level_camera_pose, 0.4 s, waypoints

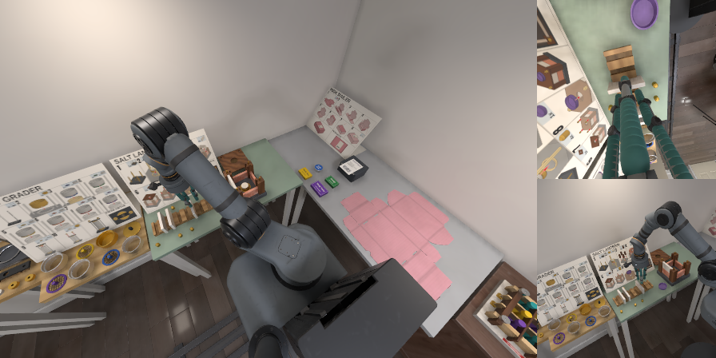R -361 735 414, 1 100 0, 87 -1 -49, 33. Base. Camera 839, 0 81 59, 100 0 0
R410684354501600500587499451033 B500500500

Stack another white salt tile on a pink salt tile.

R405688351500600501587500451033
